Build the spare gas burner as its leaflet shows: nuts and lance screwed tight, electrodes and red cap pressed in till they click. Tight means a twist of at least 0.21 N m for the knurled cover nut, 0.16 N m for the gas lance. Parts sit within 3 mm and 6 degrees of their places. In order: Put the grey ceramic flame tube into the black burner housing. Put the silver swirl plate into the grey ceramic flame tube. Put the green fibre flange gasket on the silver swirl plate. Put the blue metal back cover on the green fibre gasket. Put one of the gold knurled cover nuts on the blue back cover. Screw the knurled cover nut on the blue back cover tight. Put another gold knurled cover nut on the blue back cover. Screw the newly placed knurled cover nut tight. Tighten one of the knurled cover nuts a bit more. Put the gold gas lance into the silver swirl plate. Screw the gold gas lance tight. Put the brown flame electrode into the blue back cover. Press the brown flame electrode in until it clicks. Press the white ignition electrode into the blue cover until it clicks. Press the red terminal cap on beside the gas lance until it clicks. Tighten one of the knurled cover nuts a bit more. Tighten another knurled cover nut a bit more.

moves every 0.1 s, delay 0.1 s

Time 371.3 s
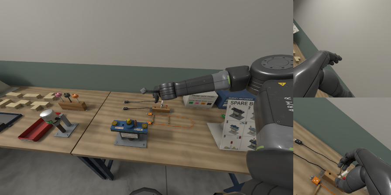C540 R516603373492597521497479598026t515526624i524568625m506567625r490540566l479539559e590533316 L434496296549508587584519450096t515512623i521394624m504394625r487393622l472396602e381515185 E485538

R528516541488497495500e500510503
R526518539488497495500
R520517531491497496500
R513515519494498498500
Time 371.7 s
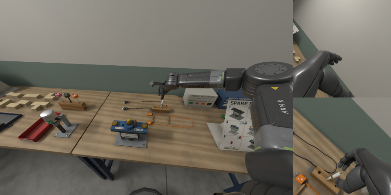C540 R528611390498600503492497600026t515526624i524568625m506567625r490540566l479539559e590539317 L434496296549508587584519450096t515512623i521394624m504394625r487393622l472396602e381515185 E485538

R506510509
R502504502500500499500
hold
hold
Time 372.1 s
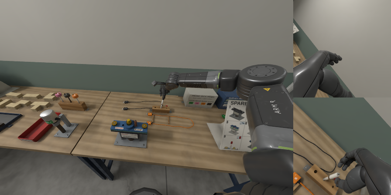C540 R530614392500600500491500600026t515526624i524568625m506567625r490540566l479539559e589541318 L434496296549508587584519450096t515512623i521394624m504394625r487393622l472396602e381515185 E485538

hold
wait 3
R499500499
hold
hold
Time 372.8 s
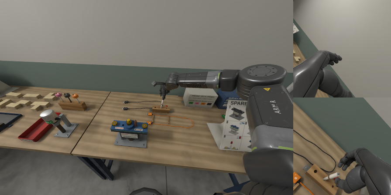C540 R529614392500600501491499600026t515526624i524568625m506567625r490540566l479539559e589541318 L434496296549508587584519450096t515512623i521394624m504394625r487393622l472396602e381515185 E485538

R500499500
R501500501
R502504502
R504510504
R504514504499500500500
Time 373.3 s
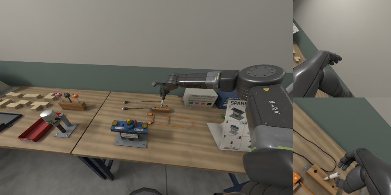C540 R530616393500600500491500600026t515526624i524568625m506567625r490540566l479539559e589542319 L434496296549508587584519450096t515512623i521394624m504394625r487393622l472396602e381515185 E485538

R503516503
R501516501
R500513500
R500507500
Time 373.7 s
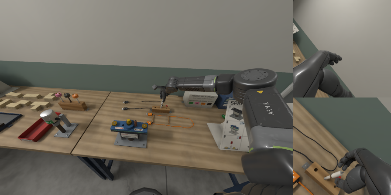C540 R531622394500600500491500600026t515526624i524568625m506567625r490540566l479539559e588545319 L434496296549508587584519450096t515512623i521394624m504394625r487393622l472396602e381515185 E485538

hold
hold
Rt500502500i500499500m500497500
Rt500504500i500496500m500495500
Rm500495500
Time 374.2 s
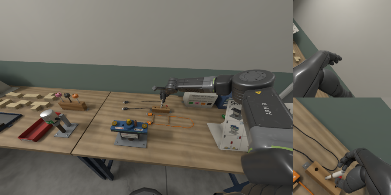C540 R531624394500600500491500600025t515527624i524567625m506566625r490540566l479539559e588546320 L434496296549508587584519450096t515512623i521394624m504394625r487393622l472396602e381515185 E485538

Rt500504500i500496500m500495500
Rt500503500i500496500m500495500
Rt500503500i500496500m500495500
Rt500503500i500496500m500494499
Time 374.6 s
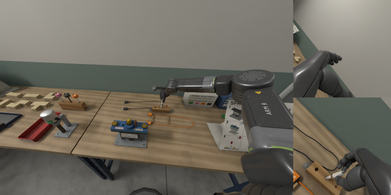C540 R531624394500600500491500600013t515532624i524561625m506559626r490540566l479539559e588546320 L434496296549508587584519450096t515512623i521394624m504394625r487393622l472396602e381515185 E485538

Rt500503500i500496500m500494499
Rt500499500i500496500m500499500
Ri500496500m500501500
Ri500496501
